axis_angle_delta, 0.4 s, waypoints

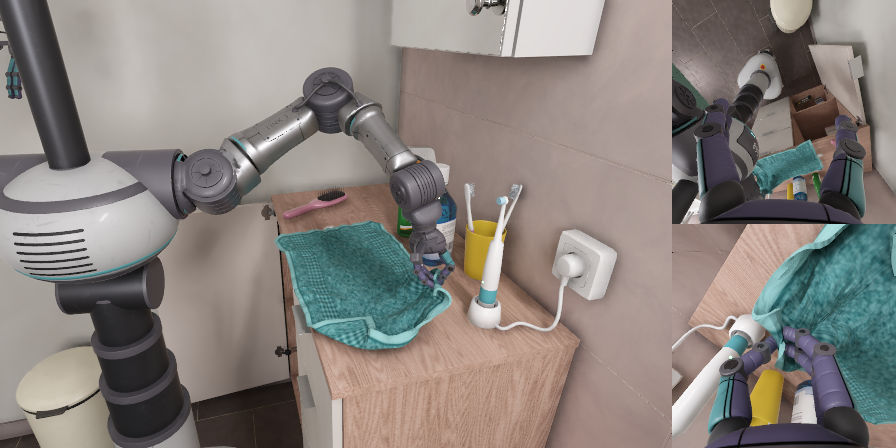R -64 -535 913, -1 -25 -97, 44 87 -22, 0, tips 0 -9 95, 8 3 97, -8 1 96. L 262 170 1188, 0 0 -100, 94 -34 0, 83, tips 0 50 96, 8 -49 97, -8 -49 97. Camera -618 -322 1290, 90 -8 -43, -10 -100 -1

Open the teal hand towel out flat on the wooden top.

right position: -2.3 -3.8 -4.0; rotation: -0.17 0.17 0.97 23.8; gripper: 0.0; thumb: 0.0 3.1 -2.8; index: 0.0 -2.7 -2.1; middle: 0.0 -2.6 -2.1
left position: 0.0 0.0 0.0
